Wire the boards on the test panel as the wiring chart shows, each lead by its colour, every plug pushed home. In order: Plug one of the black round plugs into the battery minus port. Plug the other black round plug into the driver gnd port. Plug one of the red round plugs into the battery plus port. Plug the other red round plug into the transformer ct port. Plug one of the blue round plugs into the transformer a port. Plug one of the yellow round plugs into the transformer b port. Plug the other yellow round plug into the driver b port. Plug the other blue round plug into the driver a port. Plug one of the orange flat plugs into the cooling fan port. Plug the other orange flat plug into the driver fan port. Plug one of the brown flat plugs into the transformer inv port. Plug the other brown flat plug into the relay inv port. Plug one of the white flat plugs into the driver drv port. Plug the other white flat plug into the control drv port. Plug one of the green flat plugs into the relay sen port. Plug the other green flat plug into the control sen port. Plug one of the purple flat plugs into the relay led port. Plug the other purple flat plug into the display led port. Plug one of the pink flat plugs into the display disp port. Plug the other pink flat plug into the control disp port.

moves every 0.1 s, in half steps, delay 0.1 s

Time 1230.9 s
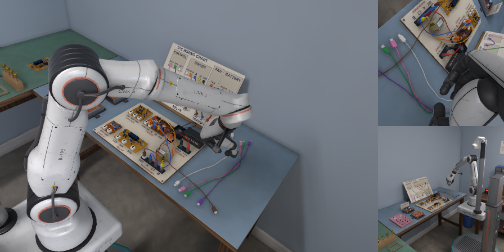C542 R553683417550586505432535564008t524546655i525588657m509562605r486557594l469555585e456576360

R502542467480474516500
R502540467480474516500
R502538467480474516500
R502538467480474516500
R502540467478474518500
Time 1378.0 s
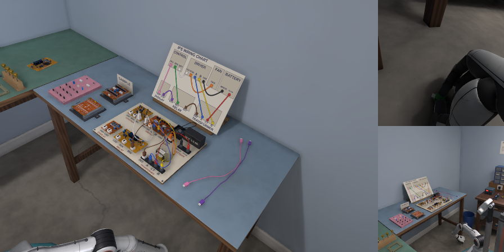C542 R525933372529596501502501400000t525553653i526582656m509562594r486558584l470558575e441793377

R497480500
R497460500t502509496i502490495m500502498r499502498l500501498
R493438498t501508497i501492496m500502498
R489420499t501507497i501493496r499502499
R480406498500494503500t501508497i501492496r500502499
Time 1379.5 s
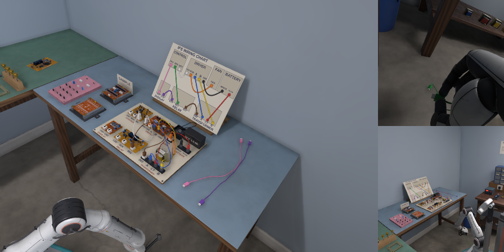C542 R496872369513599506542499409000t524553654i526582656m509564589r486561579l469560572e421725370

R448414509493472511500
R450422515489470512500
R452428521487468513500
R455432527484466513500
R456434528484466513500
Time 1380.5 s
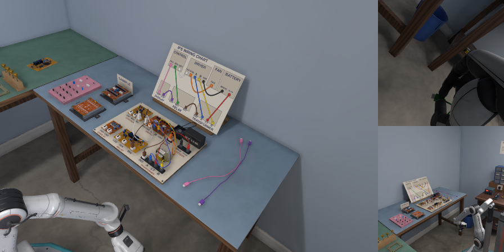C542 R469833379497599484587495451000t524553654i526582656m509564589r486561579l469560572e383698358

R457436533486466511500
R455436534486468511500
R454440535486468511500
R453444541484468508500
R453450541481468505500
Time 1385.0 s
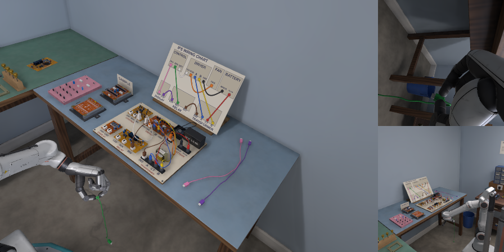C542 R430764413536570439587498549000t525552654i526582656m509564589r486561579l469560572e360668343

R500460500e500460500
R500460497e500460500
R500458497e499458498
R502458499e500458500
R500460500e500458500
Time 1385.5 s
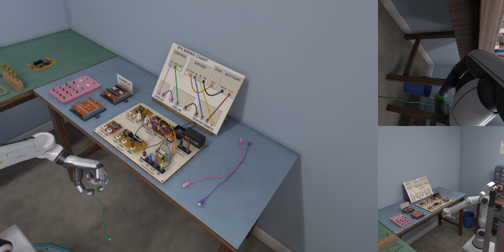C542 R430751413536570439587498549000t525552654i526582656m509564589r486561579l469560572e360655343

R500460500e500460500
R500460500e500460500
R502460499e500460500
R502460499e500460500
R500460497e500460500
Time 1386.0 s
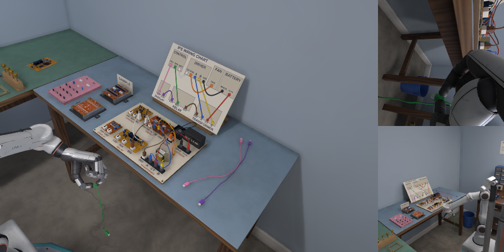C542 R430742413536570439587498549000t525552654i526582656m509564589r486561579l469560572e360646344

R499456498e499458498
R500458500e500458500
R500458500e500458500
R502462499e500460500
R502460499e500460500
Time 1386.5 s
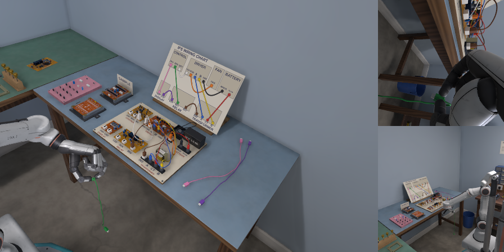C542 R430731413536570439587498549000t525552654i526582656m509564589r486561579l469560572e360635344

R502458499e499460498
R499458498e499460498
R499462498e500460500
R500460500e500460500
R502458499e500460500
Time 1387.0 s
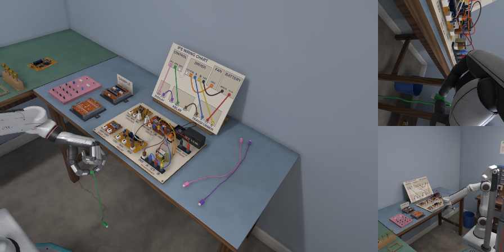C542 R430719413536570439587498549000t525552654i526582656m509564589r486561579l469560572e360622344

R502458499e500460500
R500460497e500460500
R499460498e500460500
R500460500e500458500
R500460500e500460500
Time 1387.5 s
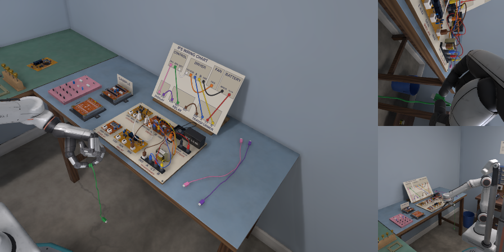C542 R430708413536570439587498549000t525552654i526582656m509564589r486561579l469560572e360611344

R502460499e500460500
R502458499e499460498
R502460499e500460500
R499462498e500460500
R499466498e500460503
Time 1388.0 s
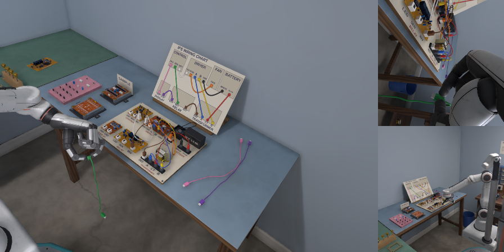C542 R430697413536571439587498549000t525552654i526582656m509564589r486561579l469560572e360601344

R502472499e501460504
R502478499e501470504
R500484497e500482500
Re499492498
hold
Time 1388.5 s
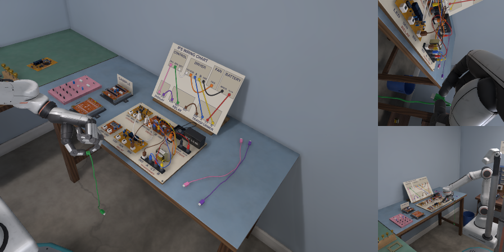C542 R430692413536570439587498549000t525552654i526582656m509564589r486561579l469560572e360594345

R500498500
hold
hold
hold
R512498518495496497500
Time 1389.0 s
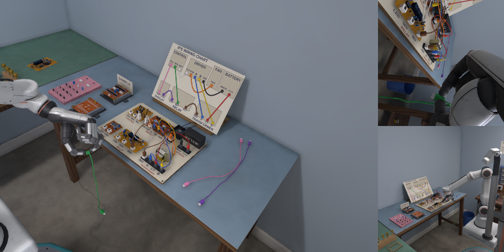C542 R430692413536570439587498549000t525552654i526582656m509564589r486561579l469560572e360594345

R524496542489490493500
R535498562486486489500
R541500572483484485500t500507497i501493497
R543506581479480484500t500508497i501492497
R544510588477478485500t501509496i502491495
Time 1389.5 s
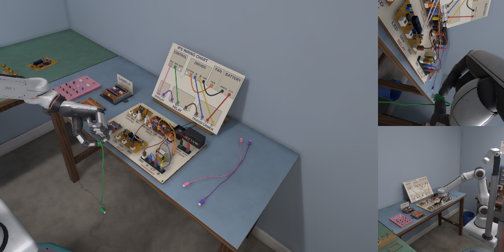C542 R438692427548559435581498558000t525552654i526582656m509564589r486561579l469560572e364595359

R542518590479478484500t501511495i502490494
R539526587479478484500t502512495i502488494
R534534583479478484500i502488494
R530540578480480482500
R524548561487484487500t502512494
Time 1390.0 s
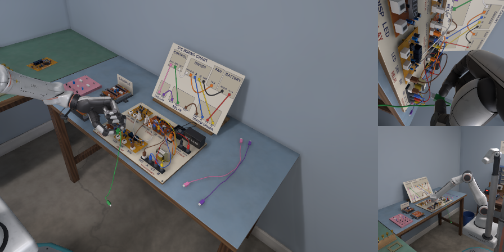C542 R450698451567536435569501572000t524553654i526581657m509564589r486561579l469560572e369605384

R517548540492488494500
R510530518496492495500
hold
hold
Rt501508496i502491495
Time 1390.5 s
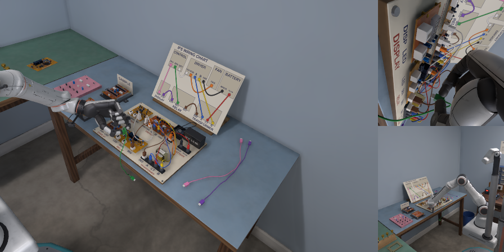C542 R453705459573528438565502576000t524553654i526581657m509564589r486561579l469560572e371614397

Rt501505498i501495497
hold
hold
R502496496
hold
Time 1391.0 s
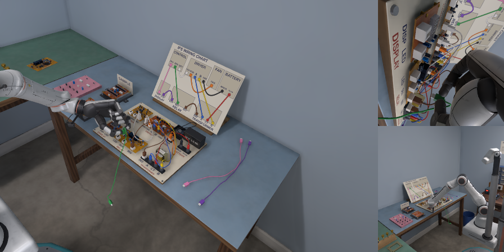C542 R453705459573529438564502577000t525553654i526582656m509564589r486561579l469560572e371613396

hold
hold
hold
hold
hold
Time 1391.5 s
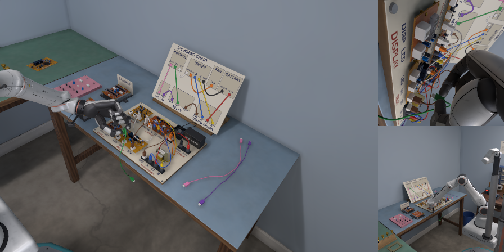C542 R453705459573529438564502577000t525553654i526582656m509564589r486561579l469560572e371613396

hold
hold
hold
hold
R499514496501498502500
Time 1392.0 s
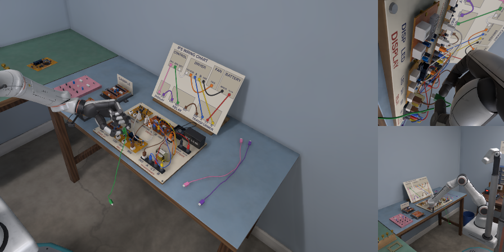C542 R453705459573529438564502577000t525553654i526582656m509564589r486561579l469560572e371613396

R499528496503498500500
R500530497502498499500
R499524498i501494497
R500518497
R500512497
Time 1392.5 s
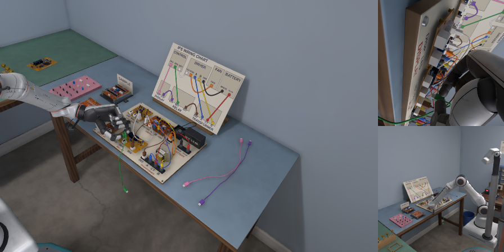C542 R453712459574529439563501577000t525553654i526582656m509564589r486561579l469560572e372615399

hold
hold
hold
hold
hold
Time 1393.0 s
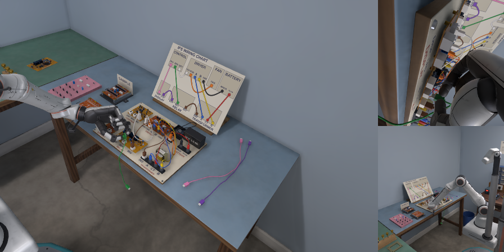C542 R453713459574529439563501577000t525552654i526582656m509564589r486561579l469560572e372616399

hold
hold
hold
R500500497
hold
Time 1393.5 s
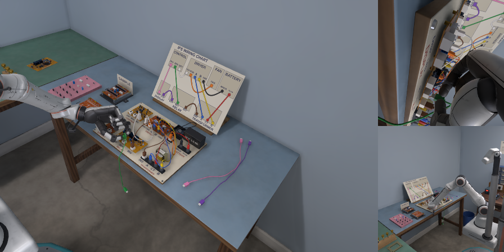C542 R453713459574529439563501577000t525552654i526582656m509564589r486561579l469560572e372616399

hold
hold
hold
hold
hold
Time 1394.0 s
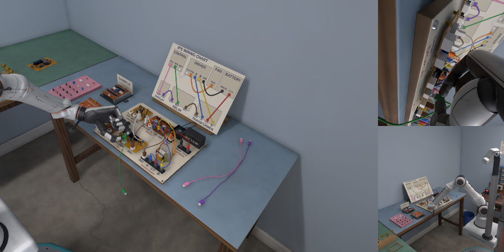C542 R453713459574529439563501577000t525552654i526582656m509564589r486561579l469560572e372616400

hold
hold
hold
hold
hold
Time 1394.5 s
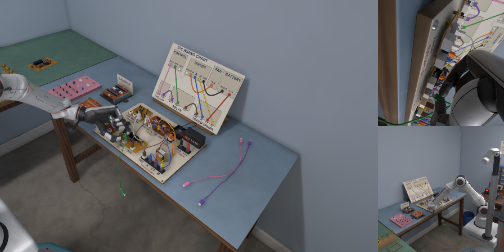C542 R453713459574529439563501577000t525552654i526582656m509564589r486561579l469560572e372616400

hold
hold
hold
hold
hold
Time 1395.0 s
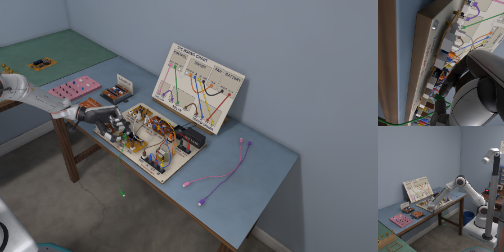C542 R453713459574529439563501577000t525552654i526582656m509564589r486561579l469560572e372616400

hold
hold
hold
hold
hold
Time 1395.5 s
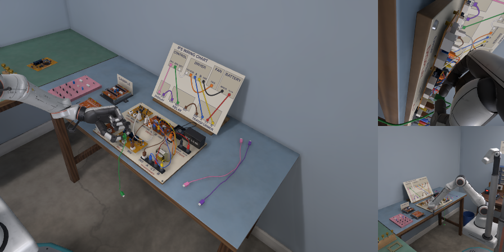C542 R453713459574529439563501577000t525552654i526582656m509564589r486561579l469560572e372616400

hold
hold
hold
R502500499
R500504500
R500506500
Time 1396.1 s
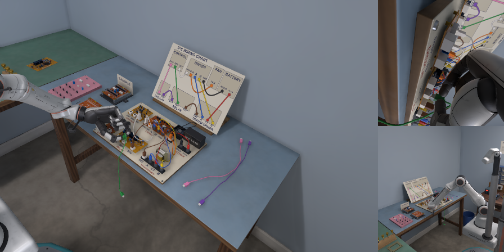C542 R453714459574529439563501577000t525552654i526582656m509564589r486561579l469560572e372616400

R500504497
hold
Rt501506498i501493497
Rt502508497i502492496
Rt502509496i502491495
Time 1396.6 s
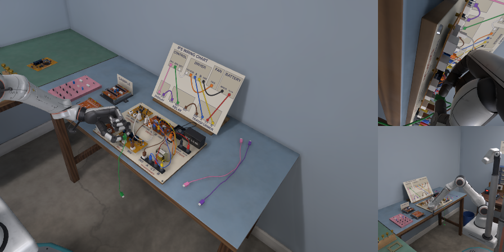C542 R453714459574529439563501577000t524553654i526582656m509564589r486561579l469560572e372617400

Rt502511495i502489494
Rt502512495i502487494
R501500494
hold
hold
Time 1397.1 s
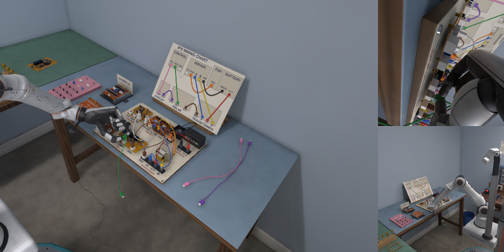C542 R453714459574529439563501577000t524553654i526582657m509564589r486561579l469560572e372617400

hold
R502500493
hold
hold
hold
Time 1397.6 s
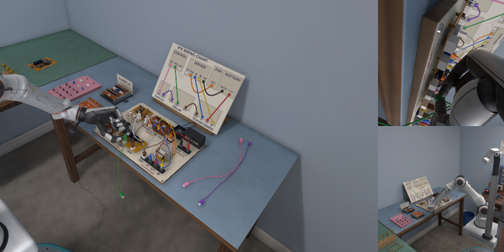C542 R453715459574530439563501577000t524553654i526582657m509564589r486561579l469560572e372617400

hold
hold
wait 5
R502502496
hold
hold
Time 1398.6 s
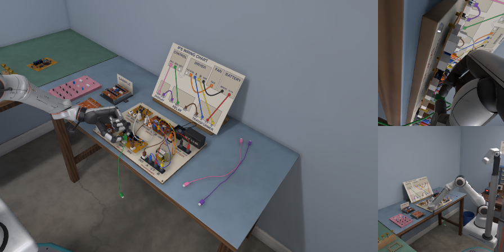C542 R453715459574530439563501577000t524553654i526582657m509564589r486561579l469560572e372617400

hold
hold
R502500493
hold
R499500493
hold
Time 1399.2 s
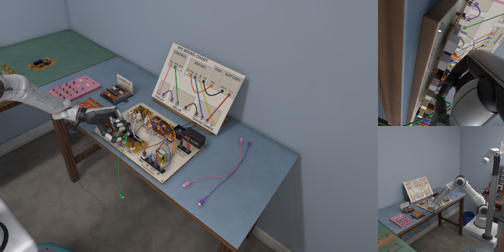C542 R454715459574530439563501577000t524553654i526582657m509564589r486561579l469560572e372617400

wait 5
R501502494
hold
R501504494
hold
hold
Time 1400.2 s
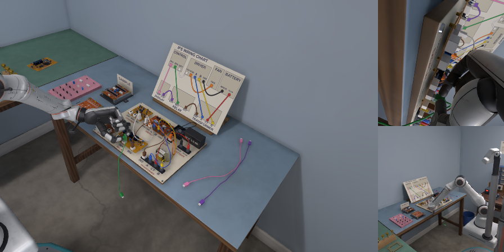C542 R453715459574530439563501577000t524553654i526582657m509564589r486561579l469560572e372617400

hold
hold
Rt504512495i503487493
R502500493
hold
R501500494
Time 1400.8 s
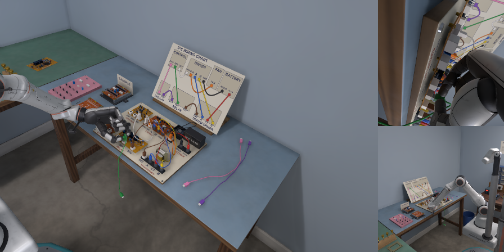C542 R453715459574530439563501577000t525553654i527582657m509564589r486561579l469560572e372617400

R502500496
hold
hold
R501500494
hold
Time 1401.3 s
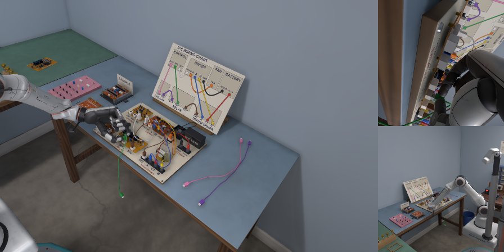C542 R453714459574530439563501577000t525553654i527582657m509564589r486561579l469560572e372617400

hold
R501498494
R499496496
R500496497
R500494497t502508497i501491495
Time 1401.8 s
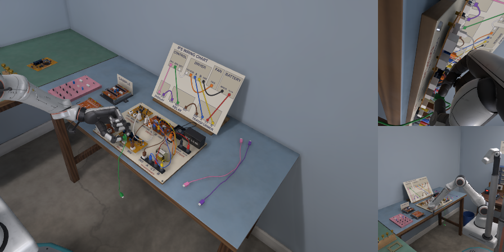C542 R453714459574529439563501577000t526553654i527582657m509564589r486561579l469560572e372616400

Rt501504498i500494497
hold
hold
R500500497i501495497
R499500498
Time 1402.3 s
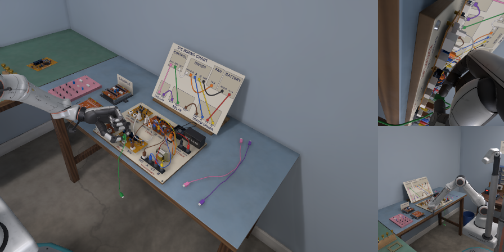C542 R453714459574529439563501577000t526552654i526581656m509564589r486561579l469560572e372616400

R499500498
R500502497
hold
R500502497t501506498i501494497
Rt501507497i501493497
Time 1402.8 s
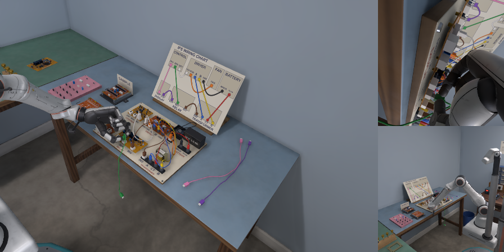C542 R453714459574529439563501577000t525552654i526581656m509564589r486561579l469560572e372616400

Rt501509497i501492496
Rt502510496i502490495
Rt502511495i502489494
Rt502512495i502488494
R502500499
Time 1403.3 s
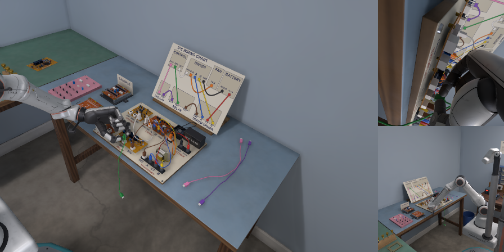C542 R453714459574529439563501577000t525553654i526581656m509564589r486561579l469560572e372617400

hold
R503500497
hold
hold
hold
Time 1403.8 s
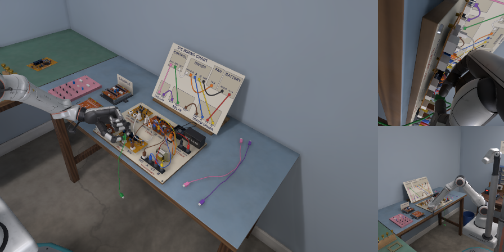C542 R453715459574529439563501577000t524553654i526581656m509564589r486561579l469560572e372617400

R505500496
hold
R503498495
hold
hold
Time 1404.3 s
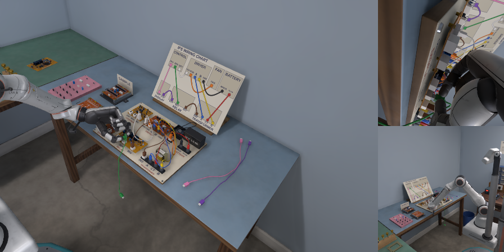C542 R454714459574529439563501577000t524553654i526581656m509564589r486561579l469560572e372617400

hold
hold
hold
hold
R502500496
R501502494
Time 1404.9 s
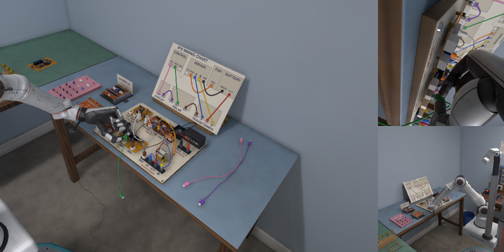C542 R454714459574529439563501577000t524553654i526581656m509564589r486561579l469560572e372617400

hold
R502500496
R503500497
hold
R503500497
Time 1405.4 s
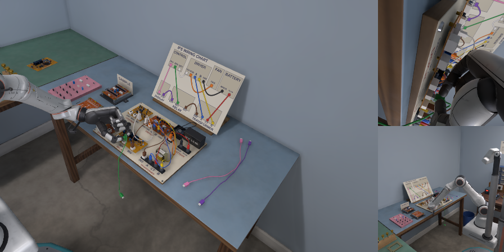C542 R454715459574530439563501577000t524553654i526581656m509564589r486561579l469560572e372617400

hold
R502500496
R501500494
hold
hold
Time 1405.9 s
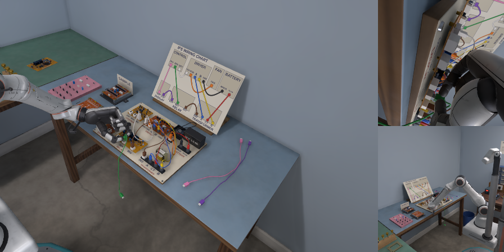C542 R454715459574530439563501577000t524553654i526582656m509564589r486561579l469560572e372617400

hold
R503500497
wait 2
R502500496
Rt504512494
Rt504511495i502489494
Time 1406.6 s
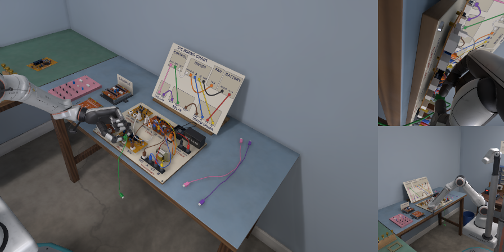C542 R454715459574530439563501577000t524553654i526581656m509564589r486561579l469560572e372617400

R500496497t504509496i502491495
R500492497t502508497i501492496
R503492495t501507497i501493496
R510494490t501504499i501496498
R511498488t500502499i501498499m500500501
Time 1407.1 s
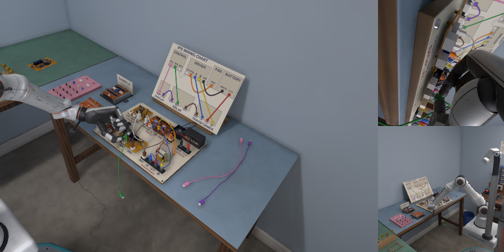C542 R454714459574529439563501577000t526552654i526581656m509564589r486561579l469560572e372616400

R510500490i500498499m500499502r500499502l501499502
R505504493t498502499i500497499m500499503
R502508496t499503499m500499503r500499503l501499503
Rm500499503
Rr500499502
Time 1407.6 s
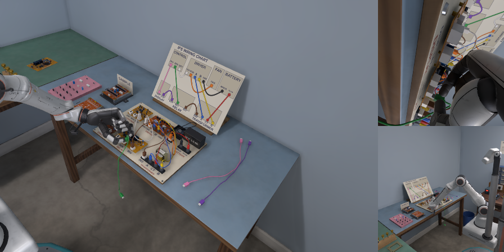C542 R456715457574529439563501577000t525552654i526582657m509563592r486560582l469558574e373616399

Rm500500502l500499501
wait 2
R499498498
R497498500
R497498503
R497500503
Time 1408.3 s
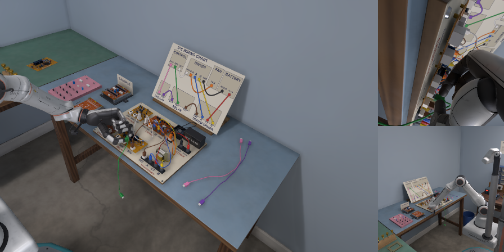C542 R456715457574529439563501577000t525552654i526582657m509563594r486559584l469557576e373616400

hold
hold
hold
R499496498
hold
R499496498
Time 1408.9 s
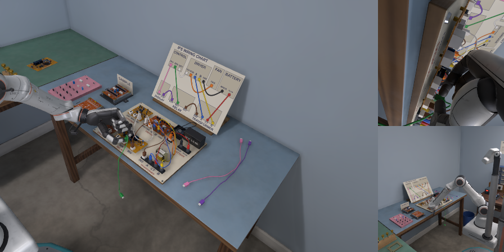C542 R455715458574529439563501577000t525552654i526582657m509563594r486559584l469557576e373617400

hold
hold
hold
hold
hold
